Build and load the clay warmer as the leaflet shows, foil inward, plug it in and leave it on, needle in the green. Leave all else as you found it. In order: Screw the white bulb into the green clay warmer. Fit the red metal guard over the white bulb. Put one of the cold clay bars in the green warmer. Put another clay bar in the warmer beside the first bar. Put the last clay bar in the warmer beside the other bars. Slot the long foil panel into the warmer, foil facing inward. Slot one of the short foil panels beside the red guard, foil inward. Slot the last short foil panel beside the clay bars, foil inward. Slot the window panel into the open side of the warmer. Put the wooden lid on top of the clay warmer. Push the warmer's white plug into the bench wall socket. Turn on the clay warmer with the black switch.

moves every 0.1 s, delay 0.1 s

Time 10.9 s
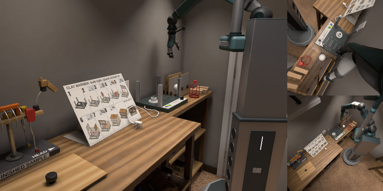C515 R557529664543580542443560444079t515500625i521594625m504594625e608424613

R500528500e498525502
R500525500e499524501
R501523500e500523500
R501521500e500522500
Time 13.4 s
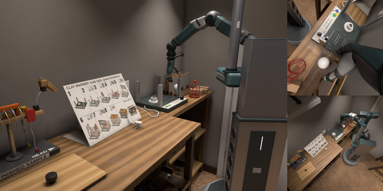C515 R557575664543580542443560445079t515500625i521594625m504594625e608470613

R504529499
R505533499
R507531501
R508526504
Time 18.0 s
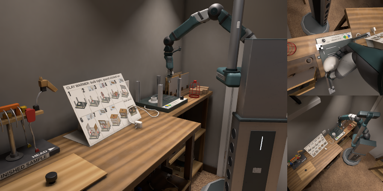C515 R542564643496580560505560420055t515508624i521579625m504578625e607460598

R474500467500468500500
R474500467500467500500
R474500468500467500500
R473500468500468500500
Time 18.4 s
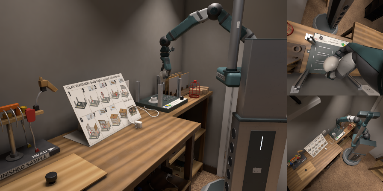C515 R530564629469580551541560431055t515508624i521579625m504578625e603461591

R473501468500468500500
R474507469500470500500
R477513473500473500500
R484521481500481500500
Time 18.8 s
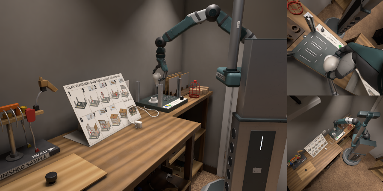C515 R518567615451580534567560455055t515508624i521579625m504578625e598465586

R492526490500490501500
R498528497500496501500
R500527500
R500520500
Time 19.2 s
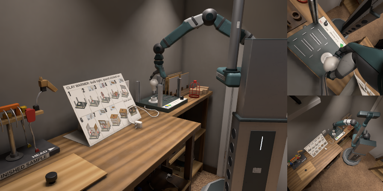C515 R516578612447580529570560462055t515508624i521579625m504578625e593471586

R500514500
R501506500
hold
hold
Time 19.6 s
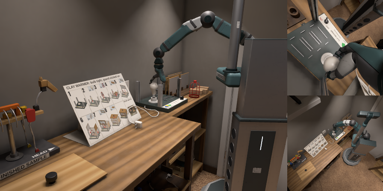C515 R516582612447580529570560462055t515508624i521579625m504578625e592473586

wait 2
R500501500
R500503500
R500505500
R500505500
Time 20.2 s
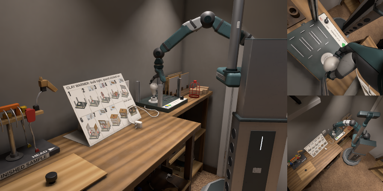C515 R516583612447580529570560462055t515508624i521579625m504578625e592473587

R500505500t499514499
R500505500
R500505500
R500505500
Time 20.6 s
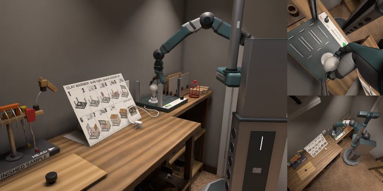C515 R515585612447580529570560462055t514508624i521579625m504578625e591475587

R501504500
R501503500
hold
Rt502515499i500491499
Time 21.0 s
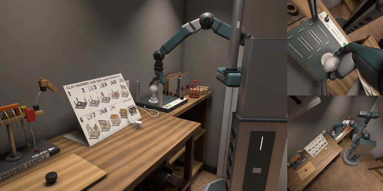C515 R516586612447580529570560462055t514508624i521579625m504578625e591475587

hold
hold
R499500499500510499500
R498500498500520499500
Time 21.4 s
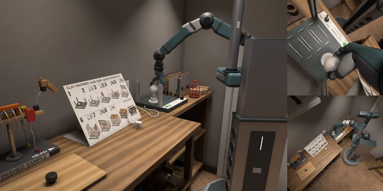C515 R516586612448580531568560458055t514509624i521579625m504578626e591475587

R497500497500531499500
R496500497500540499500
R494500497500549499500
R493500498500553500500
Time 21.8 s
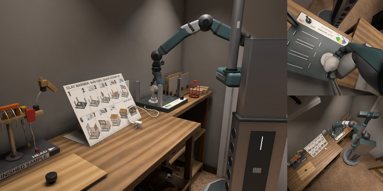C515 R515586611473580554536560429055t514509624i521579626m504578626e588479585

R493500500500555500500
R493500501500556500500
R493500503500556500500
R494500504500556500500
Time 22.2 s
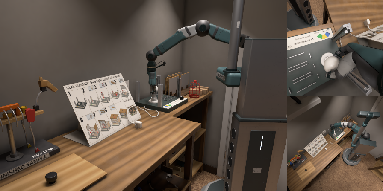C515 R514586611520580557474560425055t514509624i521579626m504578626e585487586

R495501505500556500500t503513500
R496501507500556500500
R497500507500556500500
R499500508500556500500
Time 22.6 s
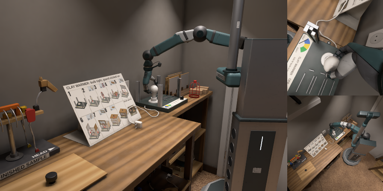C515 R513586612555579525428561467055t515509624i521579626m504578626e583495590

R501501508500556500500
R502501508501556501500
R504501508501556501500
R505501507500556500500
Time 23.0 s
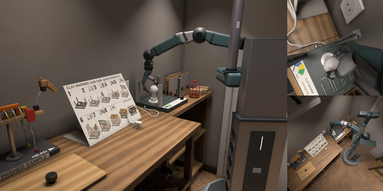C515 R513586614556580478426560530055t516509625i521580626m504578626e584494594

R506501505500556500500
R507501504501556500500
R508501503501556500500
R509500501501556500500
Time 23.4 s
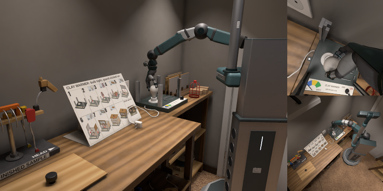C515 R514587615523580444471561574055t516509625i521579625m504578626e588487596

R509500500501556500500
R508501498501556500500
R508501497501556500500
R507501496500556500500
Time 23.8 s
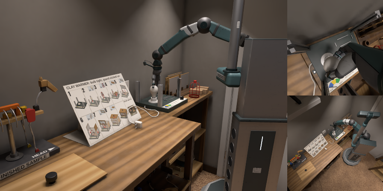C515 R515587615475580445533560573055t516509625i521579625m504578626e591479595

R506501494500556500500
R504501493500555500500
R503501493500551499500
R502501494500545499500
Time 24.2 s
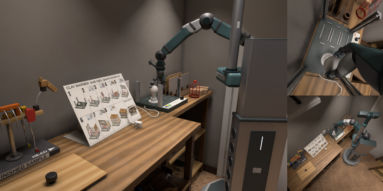C515 R516587614443580479575560528055t516509625i521579625m504578626e592474591

R500501495500536499500
R500501496500526499500
R500501498500514499500
hold
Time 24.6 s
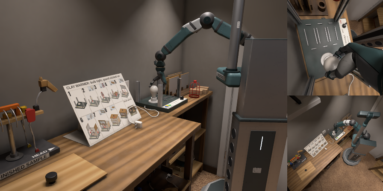C515 R516587613440580503580560497055t516509625i521579625m504578626e592474589

hold
R499500502500491499500t500510499i499492499m500496499
R499500503500481499500t500504500i500497500m500499500
R499501505500469500500t500499500i500501500m500501500
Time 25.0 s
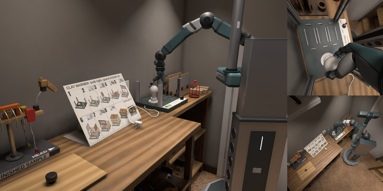C515 R516587613440580495580560506055t516509624i521579626m504578626e592474589

R498501505500459500500t500497500i500503500m500503500
R497500506500451500500t500495500i500505500m500505500
R496500506500447499500t499491500i500512500m500514500
R495500505500445500500t499494500i500509500m500511500
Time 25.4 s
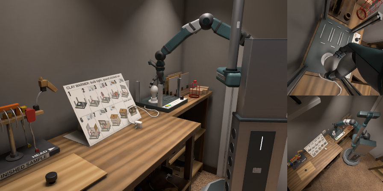C515 R515587614456580459559560554067t516503625i521586626m504585626e592476593

R494500503500445500500t500499500
R493500502500444500500t500502500
R493500501500444500500m501500500
R494499500500445500500
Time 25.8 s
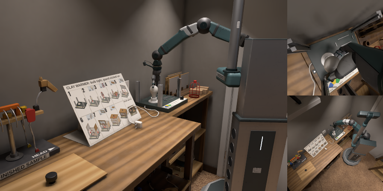C515 R514587614500580440502560580075t515502625i521591626m504592626e589483596

R494499498500444500500
R494500497500444501500
R494500496500444501500
R496500494500445500500
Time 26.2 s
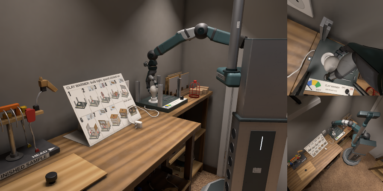C515 R513587614543580458443560556075t515502625i521591626m505592626e586491595

R497500493500445500500
R498500493500444500500
R500500493500444500500
R501500493500444500500
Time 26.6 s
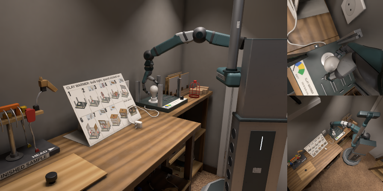C515 R513587613560580502420560497075t515502625i521591626m505592626e583495592

R503499494500445500500
R504499494500444500500
R505500494500444500500
R506500496500445500500
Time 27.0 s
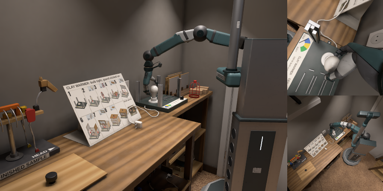C515 R513587612540580545447560440075t515502625i521591626m505592626e584491588

R507500497500445500500
R507499498500444500500
R507499500500444499500
R507499501500444499500
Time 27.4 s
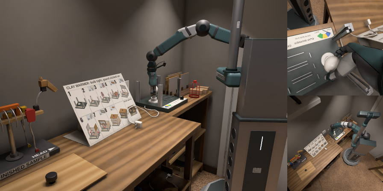C515 R514587612495580560506560420075t515502625i521591626m505592626e586483586

R507500502500445500500
R506500503500449500500
R505500504500454500500
R503500504500464500500
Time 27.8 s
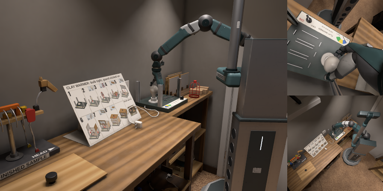C515 R515587612456580541558560446075t515502625i521591626m505592626e590477586

R502500503500474499500
R501499501500486499500
hold
hold
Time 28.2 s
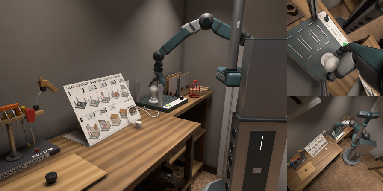C515 R515587612448580529570560462075t515502625i521591626m505592626e590476587

hold
Rt500504500i500496500m500495500
hold
R501500500t500504500i500496500m500495500
Rt500504500i500496500m500495500
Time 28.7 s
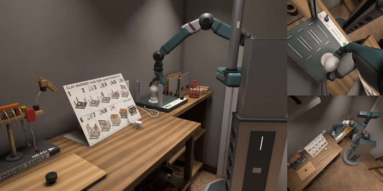C515 R516587612448580529570560461066t515506625i521587626m505587626e590476587

Rt500504500i500496500m500495500
Rt500504500i500496500m500495500
R500500500t500499500i500496500m500495500
Ri500496500m500494500
Ri500495500m499494500
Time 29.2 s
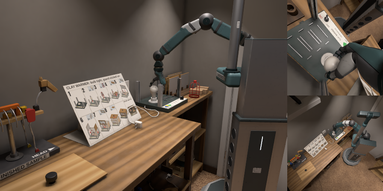C515 R516587612448580529570560461059t515506624i521582626m505580626e590476587

Ri500495500m500500499
Ri500495500
Rt500505500i500497499m500497499
Rt500510500i500494499m500495499
Rt500515499i500492498m500493499
R499499500500505500500i500491499
R499499499500513500500i499490499m500493499
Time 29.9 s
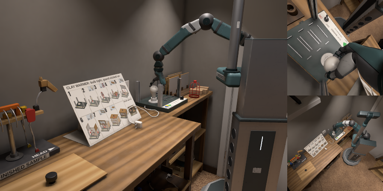C515 R516587612448580529570560461055t515508624i521579625m504578625e590476587

R498500497500524500500t501512499
R497500496500536500500
R495500496500545500500
R494500497501551501500
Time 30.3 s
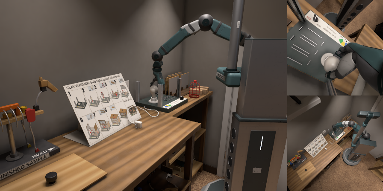C515 R515587612464580548549560436055t515508624i521579625m504578625e588479586

R493500499501554501500
R493500500500555500500
R493500502500556500500
R493500503500556500500
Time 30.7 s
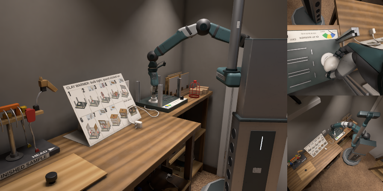C515 R514587611508580560490560421055t515508624i521579625m504578625e585487586

R494500505500556500500
R495500506501556501500
R497500507501556501500
R498500508500556500500
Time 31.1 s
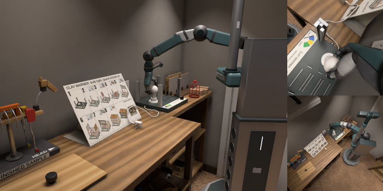C515 R513587612549580535436560453055t515508624i521579625m504578625e583494590

R500500508500556500500
R501500508500556500500
R503500508500556500500
R505500508500555500500
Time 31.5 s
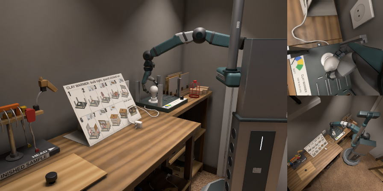C515 R512587613559580489422560514055t515508624i521579625m504578625e584495594

R506500507500556500500
R507500506500556499500
R508500504500556499500
R509500502500556500500
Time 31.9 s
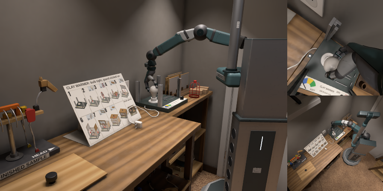C515 R513588614533580450457560567055t515508624i521579625m504578625e587488596

R509500501500556500500
R509500499500555499500
R509500498500555499500
R508500496500556500500
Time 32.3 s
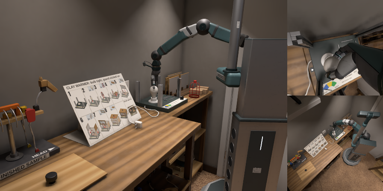C515 R514588615487580441518560578055t515508624i521579625m504578625e591480595

R507500495500556500500
R506500494500556499500
R504500493500553499500
R503500493500549500500
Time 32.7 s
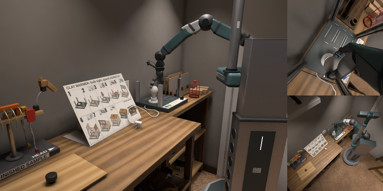C515 R516588614448580469569560540055t515508624i521579625m504578625e592475592

R502500494500541500500
R500500495500531500500
R500500497500520500500
hold
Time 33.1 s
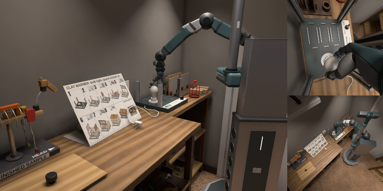C515 R516588613440580500580560499055t515508624i521579625m504578625e592475589

Rt499513500i500491499
hold
R500500499500500500500
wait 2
R499500501500491500500t500507500i500495500m500497500
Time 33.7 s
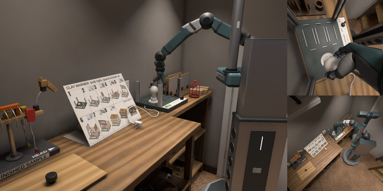C515 R516588613440580503580560496055t515508625i521578625m504578625e592475589

R499500502500480500500t500501500i499500500m499500500
R499500504500469500500t500498500i500502500m500502500
R498500505500460500500t499496500i500504500m500504500
R497500506500452500500t499490500i500512500m501513500
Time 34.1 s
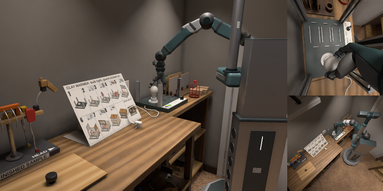C515 R516588613442580483577560522059t515507625i521581626m503580626e592475591

R496500506500447500500t500493500i500512500
R496500505500444500500t500499500i500507500
R495500504500444500500m500502500
R493500502500444500500
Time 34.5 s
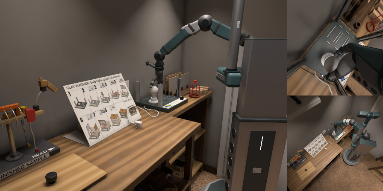C515 R515588614471580448540560569076t515501625i521592626m504592626e591480595

R493500501500445500500
R493500500500445500500
R494500498500444501500
R494500497500444501500
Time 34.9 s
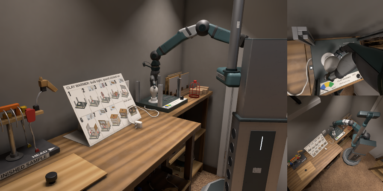C515 R514588614517580442478560576075t515502625i521592626m504591626e587488596

R495499496500444500500
R496500494500445500500
R497500493500445500500
R498500493500444500500
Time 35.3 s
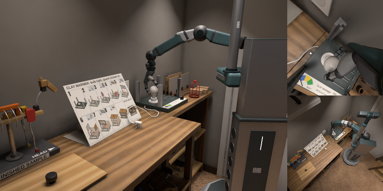C515 R513588613554580472429560537075t515502625i521592626m504591626e584494594

R500500493500444500500
R501499493500444500500
R503499493500444500500
R504499494500445500500
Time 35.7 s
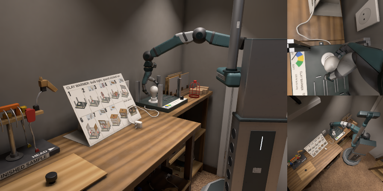C515 R513588612557580520425560473075t515502625i521592626m504591626e583495590

R505500495500445500500
R506500496500444500500
R507500497500444500500
R507499498500444499500
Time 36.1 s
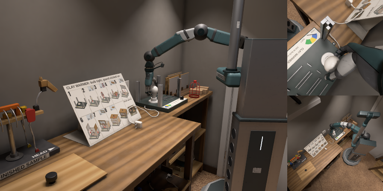C515 R514588612524580555467560427075t515502625i521592626m504591626e585488587

R507499500500445499500
R507500501500445500500
R507500502500445500500
R507499503500449500500
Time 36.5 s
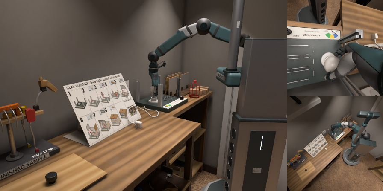C515 R515588612477580556530560426075t515502625i521592626m504591626e588480586

R505499504500455500500
R503500504500464499500
R502500503500474499500
R501500501500486500500
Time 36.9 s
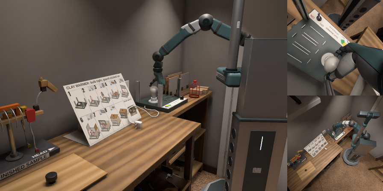C515 R516588612450580533567560456075t515502625i521592626m504591626e590476587

R500500500500495500500
hold
R500500500
Rt500503500i500497500m500495500
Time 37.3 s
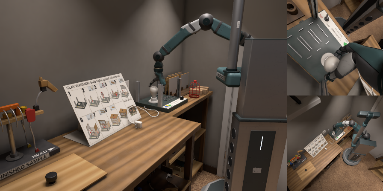C515 R515588612448580529570560462075t515502625i521592626m504591626e590476587

hold
Rt500503500i500497500
Rt500503500i500497500m500495500
Rt500503500i500497500m500495500
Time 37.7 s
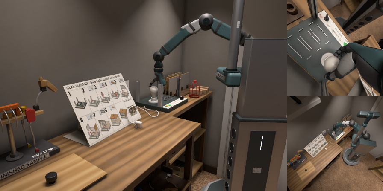C515 R516588612448580529570560461068t515505625i521589626m504587626e590476587

Rt500503500i500496500m500495500
Rt500503500i500496500m500495500
Rt500503500i500496500m500494500
Rt500499500i500496500m500494500
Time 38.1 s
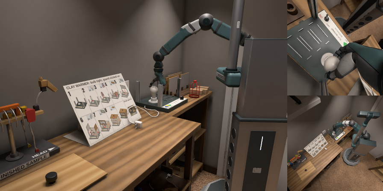C515 R515588612448580529570560461060t515507625i521584626m504580626e590476587

Ri500496500m500499500
Ri500496500m500500499
Ri500495500
Ri500500499m500498500
Rt500508500i500495499m500496499
Rt501516499i500490499m500493499
Rt501522498i499486498m500491498
R500499500500501500500t501520498
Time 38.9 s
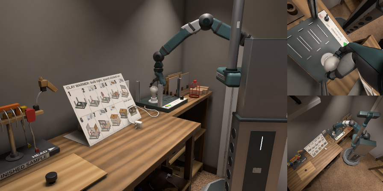C515 R516588612448580529570560461055t515508625i521579625m504578625e590476587

R500499499500509500500t501522498i499485498m500490498
R499499498500518500500
R498500497500529500500
R496500496500539500500m501490498
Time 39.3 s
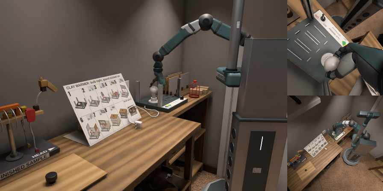C515 R515588612454580538562560450054t515509625i521579625m503578625e589478586

R495500497500547501500
R494500498501551501500
R493499499500553500500
R493500500500554500500
